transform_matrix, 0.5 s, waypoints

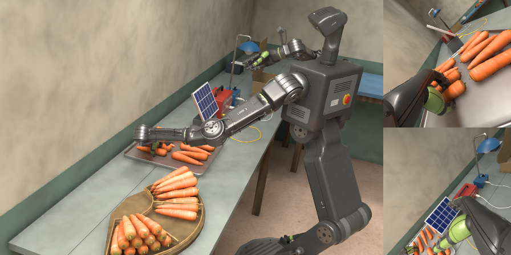R 416 10 388, 30 82 -49, 86 -45 -24, 96, tips 15 -12 123, 21 106 124, 4 106 125, -13 107 122, -28 104 102. L 474 483 28, 24 -25 -94, -49 80 -34, 34, tips 15 -22 125, 24 -71 126, 6 -71 126, -10 -40 66, -22 -39 60. Base. Camera -881 1528 915, 67 -62 -41, -64 -76 9
right matrix: 0.417 0.859 0.296 0.416 0.348 -0.452 0.821 0.010 0.840 -0.239 -0.488 0.388; gripper: 0.096; thumb: 0.015 -0.012 0.123; index: 0.021 0.106 0.124; middle: 0.004 0.106 0.125; ring: -0.013 0.107 0.122; little: -0.028 0.104 0.102
left matrix: -0.836 -0.492 0.244 0.474 -0.544 0.801 -0.250 0.483 -0.072 -0.341 -0.937 0.028; gripper: 0.034; thumb: 0.015 -0.022 0.125; index: 0.024 -0.071 0.126; middle: 0.006 -0.071 0.126; ring: -0.010 -0.040 0.066; little: -0.022 -0.039 0.060
base: 0.000 0.000 0.000

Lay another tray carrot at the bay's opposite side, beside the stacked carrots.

right matrix: 0.417 0.859 0.296 0.416 0.349 -0.452 0.821 0.010 0.839 -0.239 -0.489 0.388
left matrix: -0.836 -0.492 0.243 0.474 -0.544 0.801 -0.250 0.482 -0.072 -0.341 -0.937 0.027; gripper: 0.012; thumb: 0.016 -0.037 0.122; index: 0.023 -0.062 0.124; middle: 0.006 -0.062 0.124; ring: -0.010 -0.040 0.064; little: -0.021 -0.039 0.058
